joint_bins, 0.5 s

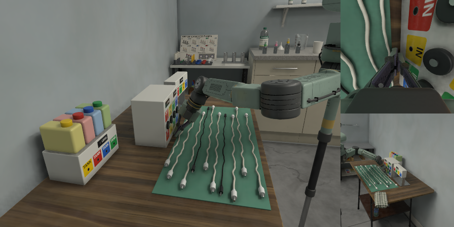R joints -35 92 98 112 -61 -67 -155, 771 -202 768, 47 -17 -87, 82 -29 50, 0. Torso joints 608. Base. Camera 873 717 1229, -8 -92 -37, -99 10 -4

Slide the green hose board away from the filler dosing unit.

123 131 129 138 129 127 122 11 127 128 128 128
